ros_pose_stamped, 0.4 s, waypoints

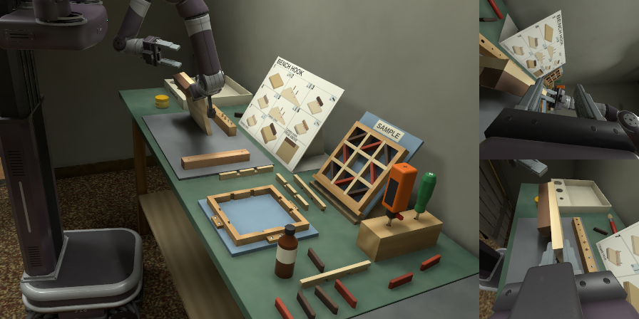R 455 -58 166, -6 86 -51, 94 22 25, 18. L 381 98 258, 86 -50 -7, -9 -28 96, 60. Base. Camera 323 -1449 637, 18 87 -45, 98 -17 6
right_pose: {position: {x: 0.4554, y: -0.0578, z: 0.1663}, orientation: {x: -0.491, y: -0.716, z: -0.387, w: 0.311}}
right_gripper: {position: 0.0179}
left_pose: {position: {x: 0.3808, y: 0.0983, z: 0.2585}, orientation: {x: 0.681, y: 0.269, z: 0.422, w: 0.535}}
left_gripper: {position: 0.0597}
base: {forward: 0.0000, left: 0.0000, turn_left: 0.000}

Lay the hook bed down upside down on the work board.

right_pose: {position: {x: 0.3939, y: -0.0707, z: 0.1416}, orientation: {x: -0.384, y: -0.752, z: -0.506, w: 0.176}}
right_gripper: {position: 0.0004}
left_pose: {position: {x: 0.3811, y: 0.1135, z: 0.2538}, orientation: {x: 0.773, y: 0.079, z: 0.421, w: 0.468}}
base: {forward: 0.0001, left: -0.0002, turn_left: 0.000}
